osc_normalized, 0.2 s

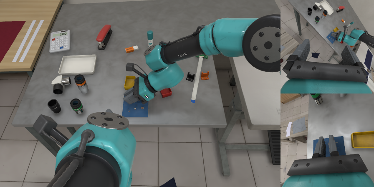R 741 82 38, 27 77 -58, 90 -42 -14, 14. L 498 237 315, 81 -10 -57, 10 -95 31, 94. Camera 251 211 735, 56 -20 -80, -43 -90 -8

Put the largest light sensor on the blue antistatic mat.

[-0.003, -0.007, 0.100, 0.000, 0.000, 0.000, 0.57, 0.000, 0.000, 0.000, 0.000, 0.000, 0.000, -1.00]
